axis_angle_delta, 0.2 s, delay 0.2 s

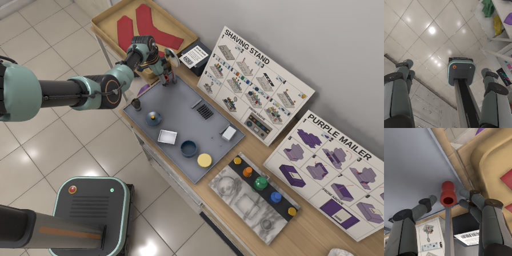R 528 -474 55, 7 -25 -97, 97 25 0, 43, tips 0 -30 146, 12 30 147, -12 29 147. L 491 231 189, 0 0 -100, 0 -100 0, 126, tips 0 75 145, 12 -74 147, -12 -74 147. Base. Camera -161 -606 1032, 41 1 -91, 1 -100 0

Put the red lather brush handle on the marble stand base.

right position: 0.0 0.0 0.0; gripper: 2.8; thumb: 0.0 0.8 0.0; index: 0.0 -0.9 0.0; middle: 0.0 -0.8 0.0
left position: 0.0 0.0 0.0
base: 0.0 0.0 0.0
